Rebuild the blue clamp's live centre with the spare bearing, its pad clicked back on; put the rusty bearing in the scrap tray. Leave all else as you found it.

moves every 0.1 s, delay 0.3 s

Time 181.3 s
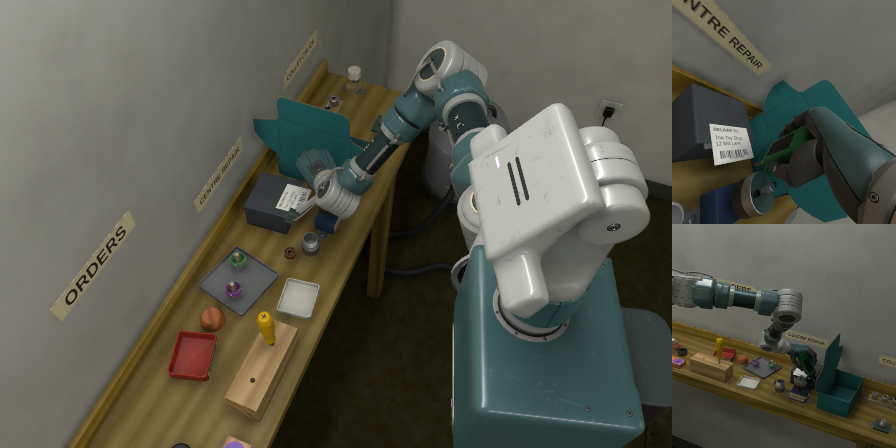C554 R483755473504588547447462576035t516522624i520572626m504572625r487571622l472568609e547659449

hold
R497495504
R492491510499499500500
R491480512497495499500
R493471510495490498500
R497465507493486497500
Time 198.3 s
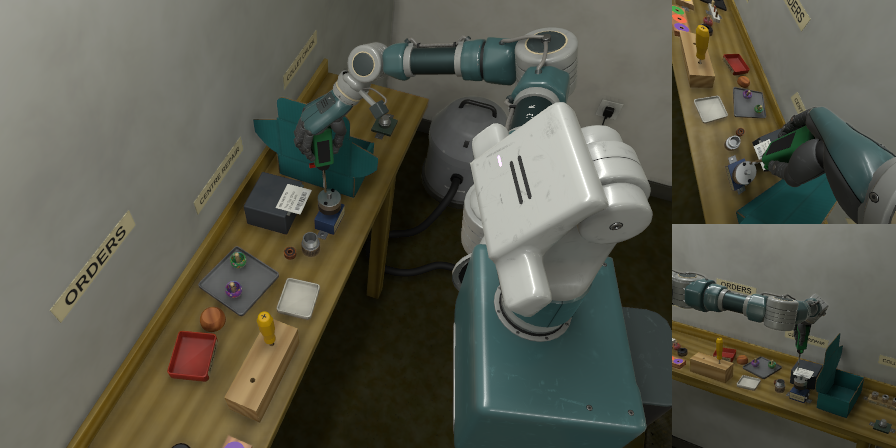C554 R488719463500600502406501467035t518522624i522573626m504572626r488572621l472568609e584648443

R453497463500508501500
R454499463500509501500
R456500461500509501500
R458501458500510501500
R463500453500510501500
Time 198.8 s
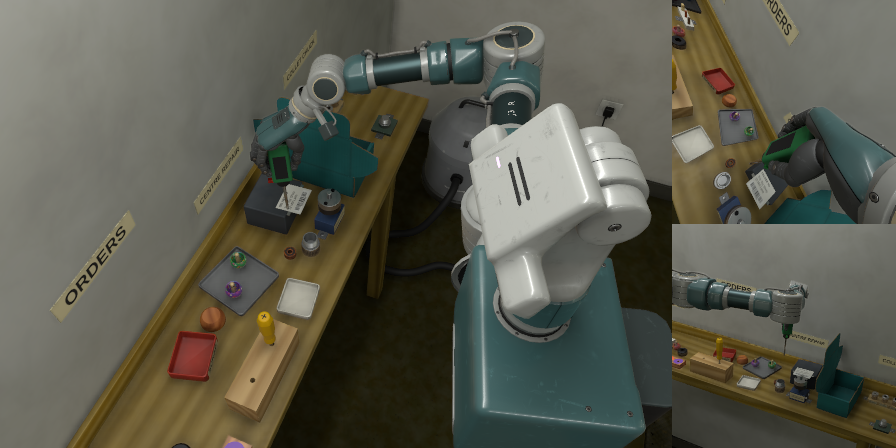C554 R466715446500600502402501478035t518522624i522573626m504572626r488572621l472568609e572648447

R469500450500510500500
R477501446500511500500e463505500
R483502443500511501500
R491501441500511501500
R499502440500511500500
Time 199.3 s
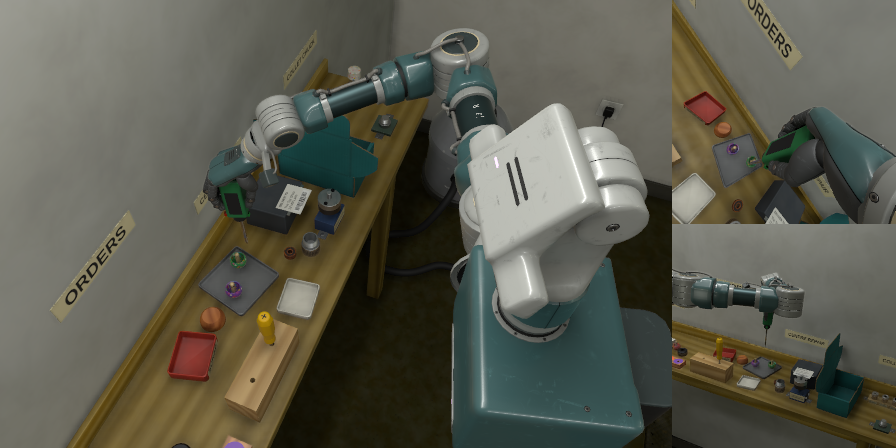C554 R447717422501600501400501495035t518522624i522573626m504572626r488572621l472568609e551653449

R506501441500510501500
R511501441500509501500
R514502441500509500500e461508487
R515504441500509500500
R514507442500508500500
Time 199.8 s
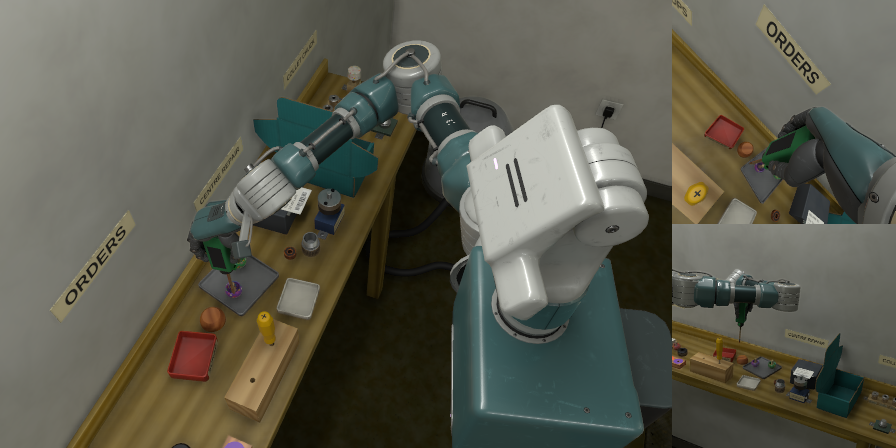C554 R445718392500600501401500514035t518522624i522573626m504572626r488572621l472568609e532657446

R515512445500507499500
R513518454500505500500
R510521466500503500500e474517478
R506520482500502500500
R503514494
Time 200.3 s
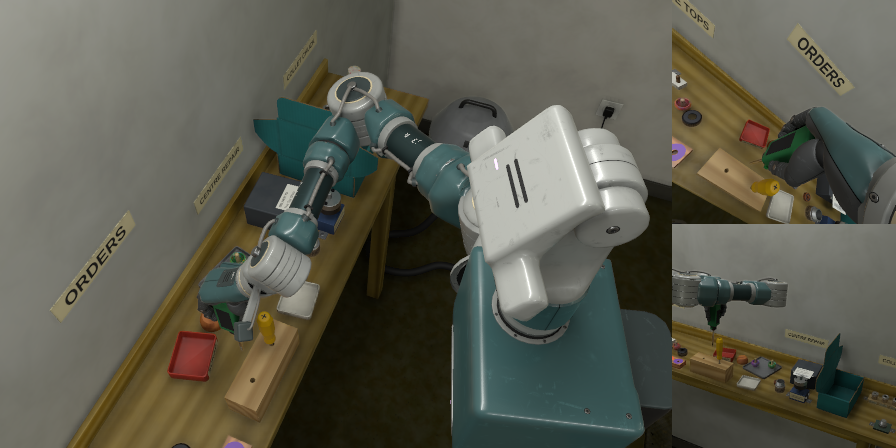C554 R453723364501600501404500528035t518522624i522573626m504572626r488572621l472568609e509665435

R502507499
Rt501543480m501486495r499495499
hold
R501499498
hold
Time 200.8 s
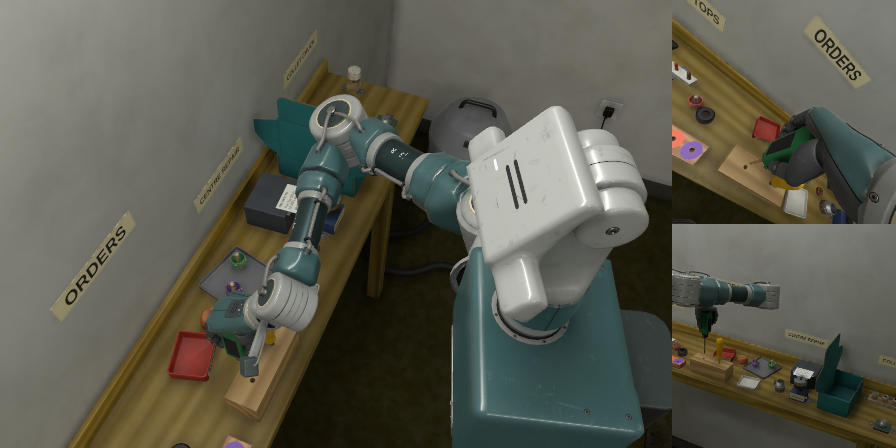C554 R455731357501600501405500530035t518522624i522573626m504572626r488572621l472568609e502671429

R503503498
R504507497
R504511497
R502511498
R501510499
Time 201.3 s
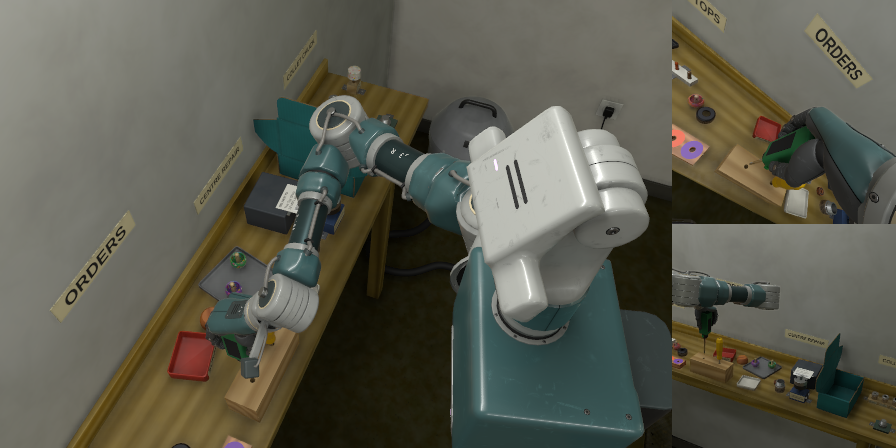C554 R455732357501600501405500530035t517522624i522573626m504572626r487572622l472568609e502671429

R501507499
R501503498
hold
R501499499
hold
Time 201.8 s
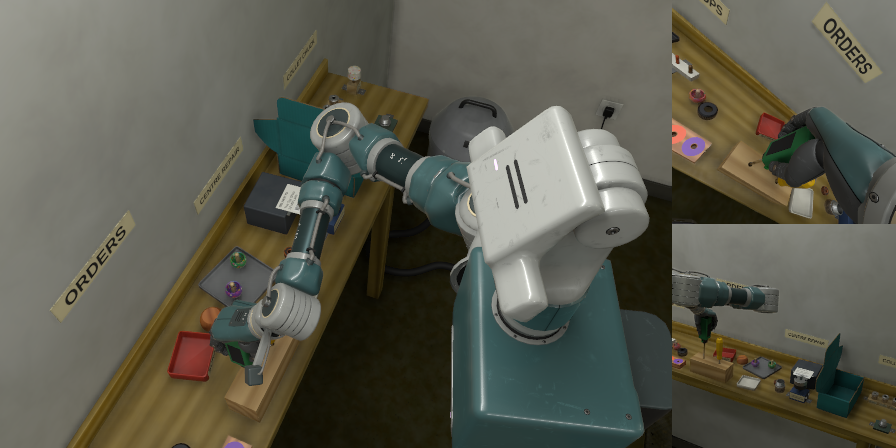C554 R456737357501600501405501530035t517522624i522573626m504572626r487572622l472568609e502675428

hold
hold
R502498499
R503498499
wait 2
R502500498
R502506498
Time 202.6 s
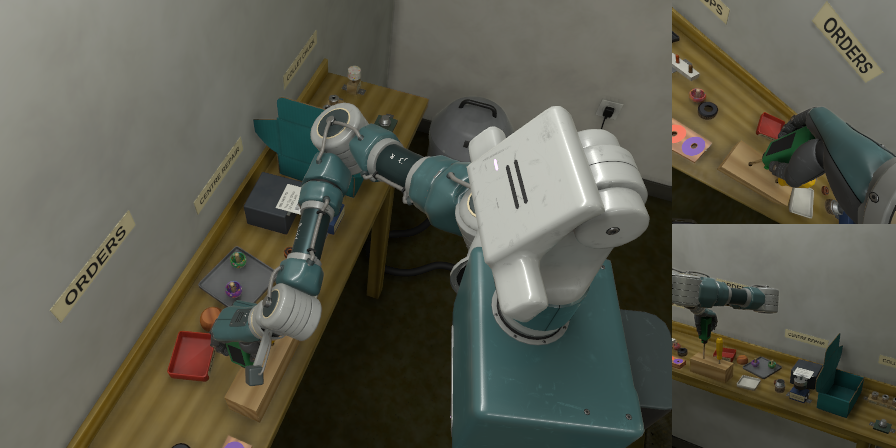C554 R456738357501600501405500530035t516522624i522573626m504572626r487572622l472568609e503675428

R501514499e501504499
R501522499e500507497
R501527499e501510496
R501524499
R501517499
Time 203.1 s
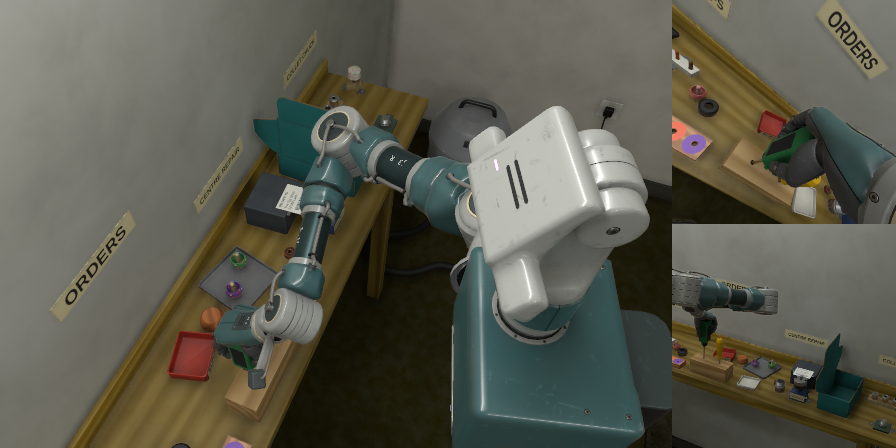C554 R456742357501600501405500531035t517522624i522573626m504572626r487572622l472568609e503676428

R502510500
hold
hold
hold
Rt501524493i499486497m500493498r500497500
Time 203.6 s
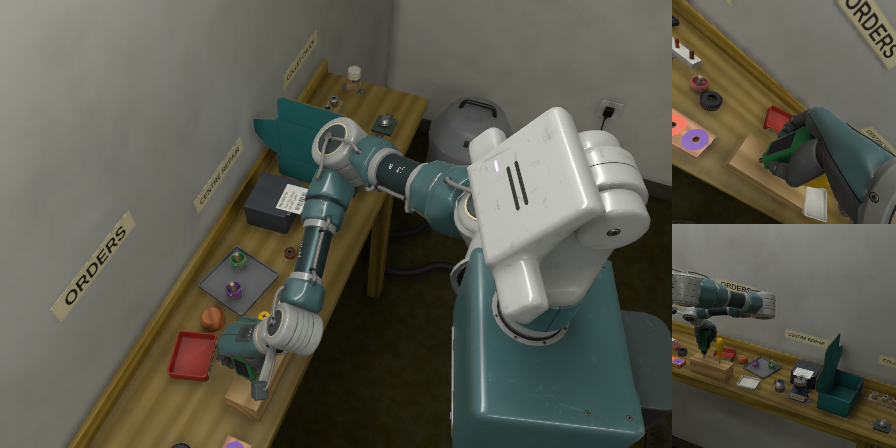C554 R456752356501600501405500530035t517522624i522573626m504572626r487572622l472568609e503681426

Rt501500500i500499500m500499500r500499500
Rt500499500i500501500m500501500r500501500l500501500
Rt499499500i500501500m500502500r500502500l500502500
Rt499499500i500502500m500503500r500503500l500503500
Rt499498500i500502500m500503500r500503500l500504500
Rt498491499i500508499m500507499r500508500l500511500
